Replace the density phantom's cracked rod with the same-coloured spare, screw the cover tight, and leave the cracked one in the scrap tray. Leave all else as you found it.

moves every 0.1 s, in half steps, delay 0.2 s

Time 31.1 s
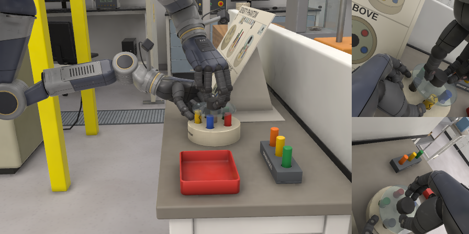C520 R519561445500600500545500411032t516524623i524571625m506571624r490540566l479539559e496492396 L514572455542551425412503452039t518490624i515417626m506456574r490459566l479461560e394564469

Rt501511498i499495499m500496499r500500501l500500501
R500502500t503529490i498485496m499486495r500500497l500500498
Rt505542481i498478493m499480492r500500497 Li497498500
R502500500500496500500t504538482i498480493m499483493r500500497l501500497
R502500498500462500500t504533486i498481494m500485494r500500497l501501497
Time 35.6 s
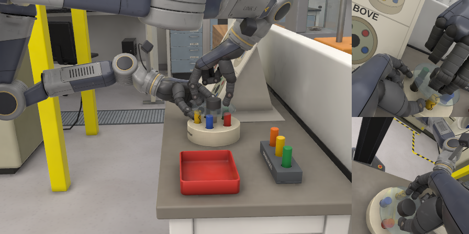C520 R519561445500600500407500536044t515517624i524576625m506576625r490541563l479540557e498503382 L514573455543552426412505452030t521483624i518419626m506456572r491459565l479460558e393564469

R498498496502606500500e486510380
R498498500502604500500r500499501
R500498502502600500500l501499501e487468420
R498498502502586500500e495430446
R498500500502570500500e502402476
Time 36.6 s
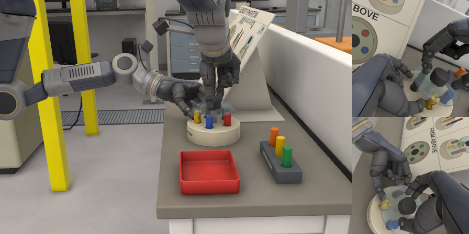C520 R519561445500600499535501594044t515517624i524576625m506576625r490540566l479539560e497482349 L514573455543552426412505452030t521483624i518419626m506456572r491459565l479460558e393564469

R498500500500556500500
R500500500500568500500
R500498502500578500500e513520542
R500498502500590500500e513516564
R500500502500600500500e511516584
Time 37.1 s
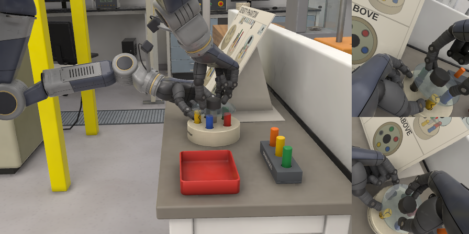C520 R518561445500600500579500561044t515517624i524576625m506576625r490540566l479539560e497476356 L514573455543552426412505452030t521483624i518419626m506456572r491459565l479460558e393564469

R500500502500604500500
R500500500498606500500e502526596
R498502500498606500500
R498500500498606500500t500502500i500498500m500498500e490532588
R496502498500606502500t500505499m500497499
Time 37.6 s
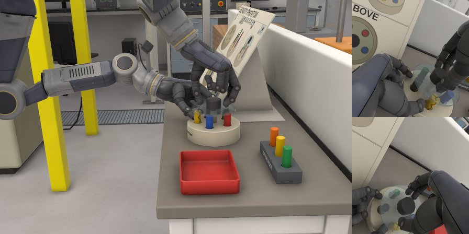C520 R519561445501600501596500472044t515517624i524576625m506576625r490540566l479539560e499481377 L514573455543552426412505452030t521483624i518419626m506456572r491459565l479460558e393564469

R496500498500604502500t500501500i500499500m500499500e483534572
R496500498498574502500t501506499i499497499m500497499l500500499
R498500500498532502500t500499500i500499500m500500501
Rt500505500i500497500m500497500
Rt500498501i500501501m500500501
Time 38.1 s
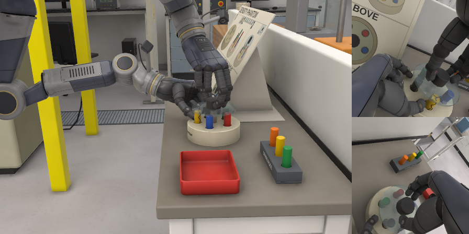C520 R519561445500600500545500411036t515522624i523573625m506573625r490540566l479539559e496490396 L514573455543552426412505452030t521483624i518420626m506456572r491459565l479460558e393564469

Rt500503500i500496500m500495500l500500501
Rt500504500i500495500m500495500
Ri500495500
Rt500504499i500499500m500498499
Rt501518495i499492498m500492497r500501498l500501498
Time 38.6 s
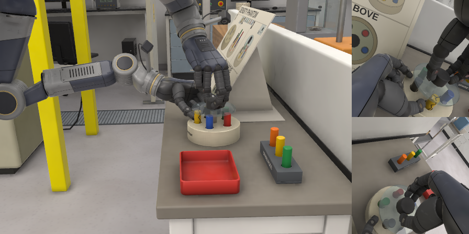C520 R519561445500600500544500410029t515524624i524569625m506568626r490540566l479539560e496490396 L514573455543552426412505452030t521483624i518420626m506456572r491459565l479460558e393564469

R498500500500498500500t503529490i498486496m500487495r500500497l501500497
R500500498500468500500m500487495r500500497l501500497
R500500498502426500500i498485496m500487495r500500497l501500497e513472456
R500500498502402500500t502524492i498486496m499488495r500500497
R500500500500396500500t502522493i499488497m499489496r500500497l500500498e513462428
R500500500500396500500t501519495i499490498m500491497r500500497l500500498
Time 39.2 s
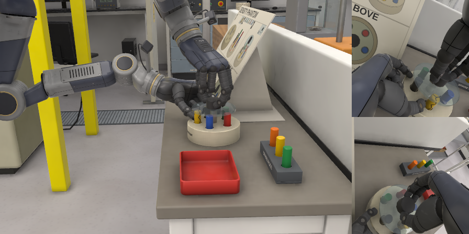C520 R519561445500600500573500432025t515527624i524568625m506566625r490540562l479539556e497487392 L514573455543552426412505452030t521483624i518419626m506456572r491459565l479460558e393565469

R500500500500396500500t501516496i499491498m501492498l500501498e506474408
R498500502502396500500t501514496i499492498m500493498r500501498l500501498e500478404
R498500502502396500500t501512497i499493498m500494498l500501498e492476410
R496500502500402500500t501510497i499494498m500495498r499501498
R496500502500412502500t501511497i499493498m500494498l500501499e487480438
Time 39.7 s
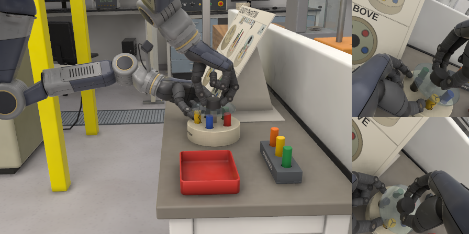C520 R519561445500600500597500523026t515527624i524569625m506567625r491540558l479540553e499479369 L514573455543552426412505452030t521483624i518419626m506456572r491459565l479460558e393564469

R494500502500420502500t501512497i499492498m500493497r500501499e487472464
R494500502502434502500t502517495i499489497m500490496r500502499
R496500502502446502500t502520494i499487497m500488496
R496500502502452502500t503521494
R496500502500452502500i498487497
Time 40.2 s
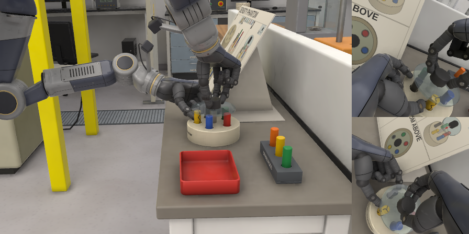C520 R519561444500600499556500583026t514527624i524569625m506567625r490542556l478541551e496473355 L514573455543552426412505452031t521484624i518420626m506456572r491459565l479460558e393564469

R496500502500448502500t503520494i498488497m500489496e503592464
R494500502500442502500t502518495i498489497m500490497e499624468 Le500502500
R494500502500438502500t502516496i499491498m500492497e496626486
R494500502500428502500t502515496e496614518
R494500500498412502500t502513497i499492498m500493498e503586552
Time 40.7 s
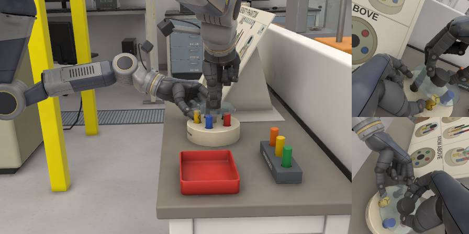C520 R519561445501600500510500599026t515527624i523568625m506567625r490543556l478541551e496490347 L514573455543552426412505452031t521484624i518420626m506456572r491459565l479460558e393564469

R494500500498400502500t502512497i499493498m501494498
R494502500498394502500t502511497e518506604
R494502500498392502500
R494502498498394502500m500494498e508472630
R494500498498414502500t503516496i499493498m500493497
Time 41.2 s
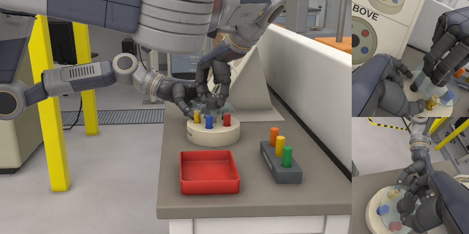C520 R519561445501600500431500572026t514526624i524568625m506567625r490543556l478541551e498507362 L514573455543552426412505452031t521484624i518420626m506456572r491459565l479460558e393564469

R496498496498454502500t503519495i499492498m500492497
Rt503520494
Rt503521494i499491498
hold
Rt502511498i499495499m500496499
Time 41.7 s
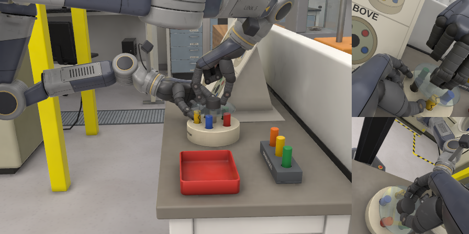C520 R519561445500600501405500530026t514526624i524567625m506566625r490543556l478541551e498503382 L514573455543552426412505452031t521484624i518420626m506456572r491459565l479460558e393564469

R494500496t500501500i500499500m500499500
Rt500499500i500501500m500501500
Rt500498500i500503500m500503500
Rt501498500i500505500m500504500
Rt501498500i500503500m500504500
Rt501498500
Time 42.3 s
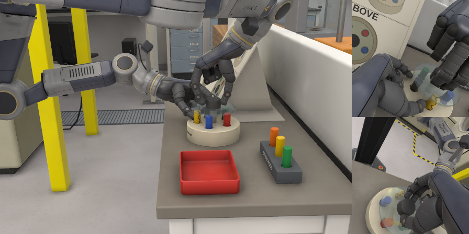C520 R519561445500600500405500530031t513522624i524568625m506568625r490543556l478541551e498503382 L514573455543552426412505452031t521484624i518420626m506456572r491459565l479460558e393564469

hold
Ri500501500m500502500r500500503l500499502
Ri500502500m500502500r500499504l500498505
Rt501497500i500504500m500504500r500498507
hold
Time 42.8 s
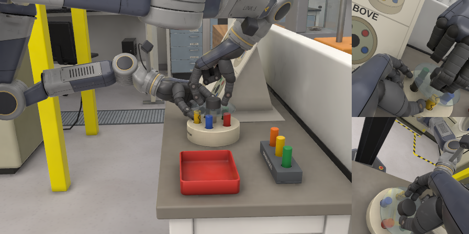C520 R518561445500600500405500530037t514520624i524572625m506572625r490542558l478541553e498503382 L514573455543552426412505452031t521484624i518420626m506456572r491459565l479460558e393564469

Rr500500503l501500502
Ri500501500m500501500r500500502
R500500500500520498500r500500502l500500502
R500500498500560498500l500500502e505510420
R500500496500592500500r500499501
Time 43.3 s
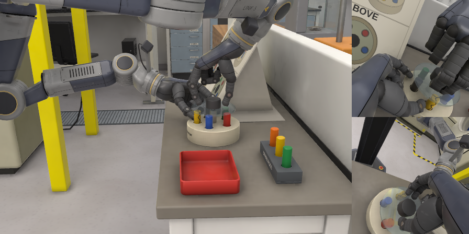C520 R518561445500600500405500532044t515517624i524576625m506576625r490541564l479539557e498503382 L514573455543552426412505452031t521484624i518420626m506456572r491459565l479460558e393564469

R498498496502604500500e492512378
R498498498502606500500
R498498500502604500500e482486404
R498498502502594500500e489452430
R498498502502578500500e497414460
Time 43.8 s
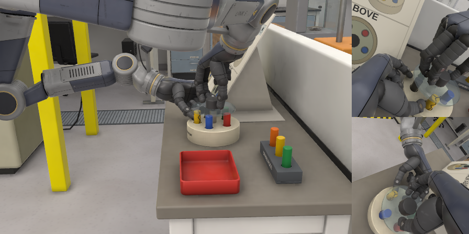C520 R519561445500600499463501593044t515517624i524576625m506576625r490540566l478539559e498506356 L514573455543552426412505452031t521484624i518420626m506456572r491459565l479460558e393564469

R500500500502566500500e502392492
R500502500500560500500e500388512
R498500500500556500500
R498498500500552500500e497426534
R498500500500552500500
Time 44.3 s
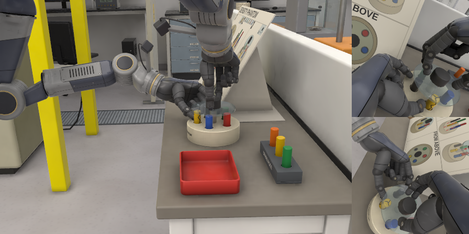C520 R519561445500600499529501596044t515517624i524576625m506576625r490540566l478539559e497483348 L514573455543552426412505452031t521484624i518420626m506456572r491459565l479460558e393564469

R498500502502552500500
R500500502502558500500
R500498500500570500500
R500498502500582500500e513520546
R500500502500592500500
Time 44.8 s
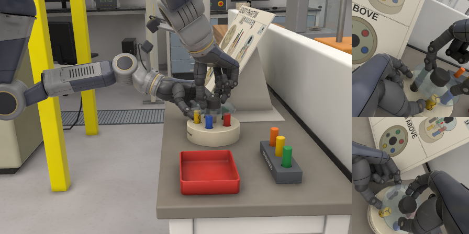C520 R518561444500600500573500569044t515517624i524576625m506576625r490540566l478539559e496472356 L514573455543552426412505452031t521484624i518420626m506456572r491459565l479460558e393564469

R502500502500600500500e510518588
R500500502500606500500
R498500500498606500500e500528596
R496502498498606502500
R498500498498606502500t500504500i500497500m500497500e489536584
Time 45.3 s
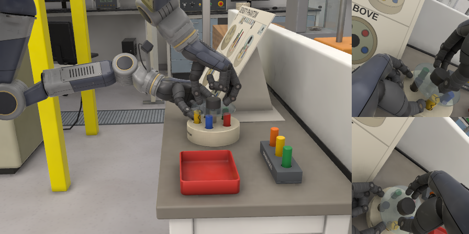C520 R519561445500600501599500486044t515517624i524576625m506576625r490540566l478539559e499478374 L514573455543552426412505452031t521484624i518420626m506456572r491459565l479460558e393564469

R498502500498606502500t500509499i500496500m500496499
R496502500498598500500t500503500i500498500m500497500e483536566
R496502498500562500500t501510498i500495499m500495499r500500499
R498500498500522500500t500498500i500500501m500500501r500500501
Ri500501501r500500501
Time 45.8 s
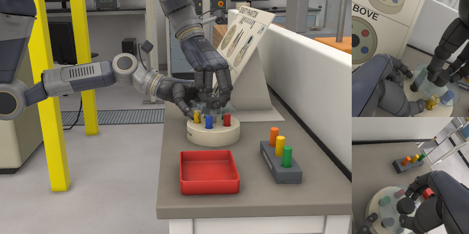C520 R518561445501600500548500412035t515523624i524573625m506572625r490540566l478539559e496487395 L514573455543552426412505452031t521484624i518420626m506456572r491459565l479460558e393564469

Ri500498501m500497501
Ri500494500m500495500
Rt500507500i500495499m500496499r500500499
Rt502526493i499487496m500489495r500500498l501500498
Rt504539485i498480493m499483492r500500497
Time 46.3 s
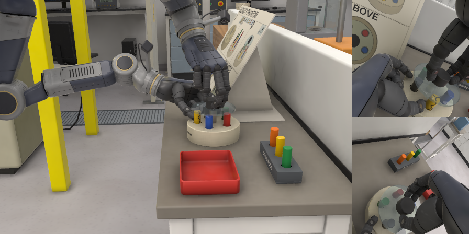C520 R518561445500600500544500410032t515522624i524569626m506568626r490540566l478539559e495488397 L514573455543552426412505452031t521484624i518420626m506456572r491459565l479460558e393564469

Ri497480493r500500497l501500497
R500498500500492500500t504532488i497481494m500486495r500500497
R500498500500456500500t503524492i498486496m500491497r500500497l501500498
R502498500500418500500t502516496i499490498m500495499r500500497l500500498e513468450
R500498500500398500500t502513497i498491498r500500497l500500498
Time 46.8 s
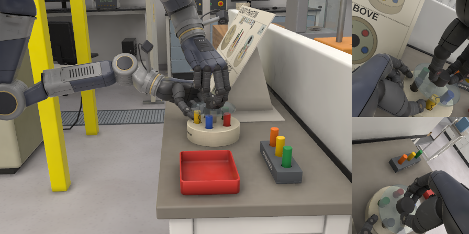C520 R518561445500600500550500413025t515527624i524568625m506565624r490540562l479539556e496488396 L514573455543552426412505452031t521484624i518420626m506456572r491459565l479460558e393564469

R500498500500394500500t502511498i498492498m501496499r500500497l500500498e511458426
R500500500502396500500t502509498i499493498m501497499l500501498
R498500502502396500500t501506499i500495499m501499500r500501498l500501498e502468412
R496500502500396502500t501504499i500496499r499502499l500501499
R496500502500396502500t501506499i499494499m500498499l500501500e492482410
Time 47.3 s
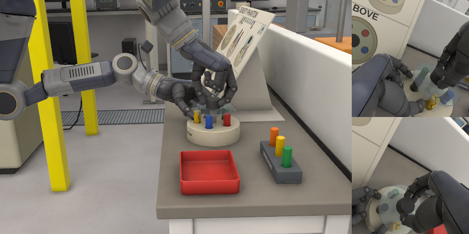C520 R519561444500600500599500490027t515526624i524568626m506566625r491539558l479540552e499479378 L514573455543552426412505452031t521484624i518420626m506456572r491459565l479460558e393564469

R496500504502404500500m500497499r499502500
R494500502502414502500t501509498i499491498m500495498r500502499l500501500e485472450
R494500502500426502500t502512497i499490497m500494498
R494500502502440502500l500500499e492480486
R494500502502450502500
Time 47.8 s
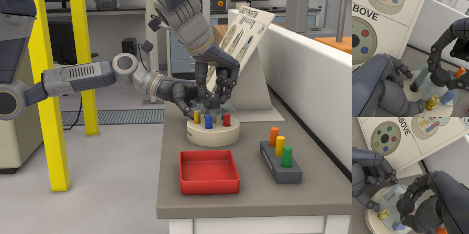C520 R519561444500600499571500571027t515527624i524569626m506567625r490542557l478542552e497472358 L514573455543552426412505452031t521484624i518420626m506456572r491459565l479460558e393564469

R494500502502454502500t503512497i498489498
R494500502500454502500t503513497m500493498e505574456
R494500502500448502500e505616450
R494500502500442502500t502512497m500494498e501632466 Le500500500
R494500502500438504500t502511497i499492497m500496498e498624492
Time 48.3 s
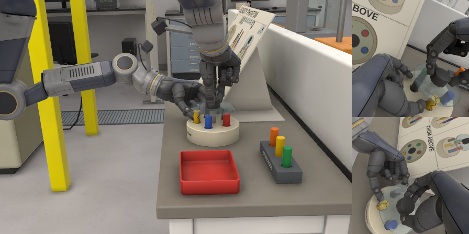C520 R519561445501600499530500595026t515526624i523569626m506566625r490543556l478542551e496476351 L514573455543552426412505452031t521484624i518420626m506456572r491459565l479460558e393564469

R494500500500430504500t502509498i500493498m500497499e498612522
R492500500498414502500t501508498i500494498
R492500500498402502500t502511497i499490497m500495498
R492500500498396504500t502512497m500494498e518506602
R494500498498394504500t502514497i499489498e514488616
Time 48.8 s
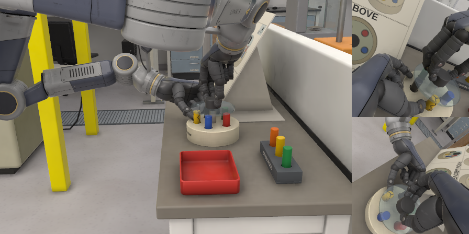C520 R519561445502600500463501593027t515526624i524569626m506567625r490543556l478542551e496505351 L514573455543552426412505452031t521484624i518420626m506456572r491459565l479460558e393564469

R494500496498394502500t503517495i499489497m500493497e508472626
R494500496498414502500i499488497
R494498496498454502500i498489497m500493498
Rt503516496m500494499
hold
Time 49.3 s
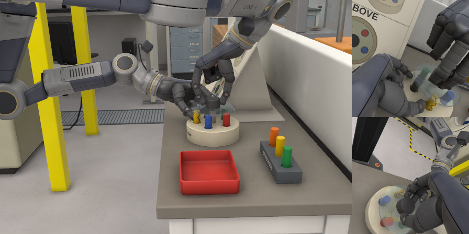C520 R519561445501600501405501532026t514526624i524567625m506566624r490543556l478542551e499502379 L514573455543552426412505452031t521484624i518420626m506456572r491459565l479460558e393564469

hold
Rt502509498i500495499m500497499
R494500494t500501500i500499500m500499500
Rt500499500i500501500m500501500
Rt500498500i500503500m500503500
Rt501498500i500504500m500504500
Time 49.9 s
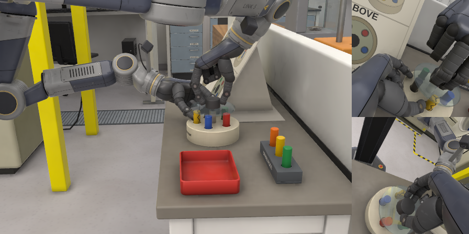C520 R519561445501600501405501530028t514524624i523568625m505566625r490543556l478542551e499502382 L514573455543552426412505452031t521484624i518420626m506456572r491459565l479460558e393564469

Rt501496500i500506500m500507500r500500501l500500501
R498500500t502494500i500506500m500508500r500499502
Rt501496500m501506500r500498506l501498505
Rr500499504l501499503
R498500500500508500500l501498504
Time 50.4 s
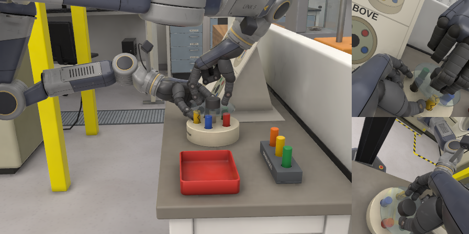C520 R518561445500600500405500530042t515518624i523575625m506575625r490542558l478541552e499502381 L514573455543552426412505452031t521484624i518420626m506456572r491459565l479460558e393564469

R500500500500544500500r500500502l501498503e505504448
R500500498500582500500
R500500496500602500500r500500502l500500502e494514378
R498498498502606500500r500500502
R498498500502604500500r500500502e482492398
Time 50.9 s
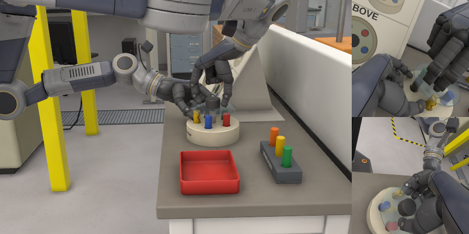C520 R518561445501600499425501566045t515517624i523576625m506576625r490541563l479538558e499503370 L514573455543552426412505452031t521484624i518420626m506456572r491459565l479460558e393564469

R498498502502600500500l500501501e485464418
R498498502502586500500r500499501e491446448
R498500500502572500500
R500500500502564500500e500432494
R500500500500560500500
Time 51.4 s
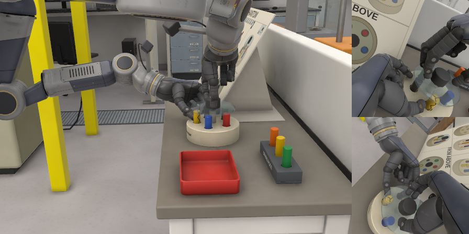C520 R518561445500600499504501600045t515517624i523576625m506576625r490540566l478539560e496498347 L514573455543552426412505452031t521484624i518420626m506456572r491459565l479460558e393564469

R498498502500556500500e502422526
R496500502502556500500
R498500500500556500500
R500500500500564502500e506492528
R500498502500576500500
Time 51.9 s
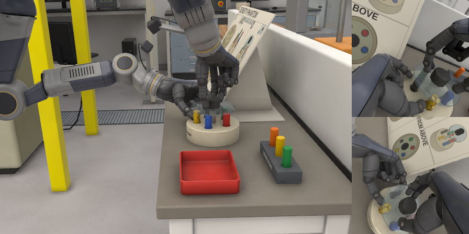C520 R518561444500600500555500584045t515517624i523576625m506576625r490540566l479539560e497479350 L514573455543552426412505452031t521484624i518420626m506456572r491459565l479460558e393564469

R500498502500586498500
R500498502500596500500e515522574
R500500500500604500500e512518590
R500502502500606500500e506522598
R498502500498606500500
